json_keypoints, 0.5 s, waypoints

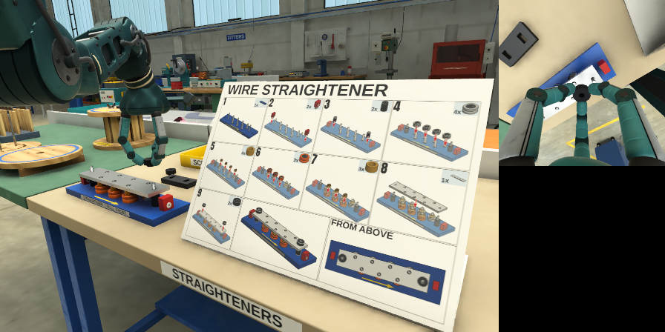R 529 93 115, -6 0 -100, -100 -2 6, 24, tips 0 -21 152, 18 10 152, -17 10 152. Base. Camera -96 -303 295, 92 26 -28, 26 -96 -5
{"arm": {"points": [536.6, 93.2, 234.6, 550.8, 93.9, 113.4, 506.8, 92.8, 116.3], "thumb": [0.0, -20.7, 152.5], "index": [17.6, 10.2, 151.9], "middle": [-17.3, 10.0, 152.4]}, "base": [0.0, 0.0, 0.000]}

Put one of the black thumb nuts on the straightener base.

{"arm": {"points": [538.0, 94.4, 234.5, 544.3, 94.8, 113.8, 515.7, 94.1, 115.7], "thumb": [0.0, -9.5, 148.1], "index": [4.5, 2.1, 145.7], "middle": [-3.0, 0.8, 145.1]}, "base": [-33.7, 0.5, -0.026]}
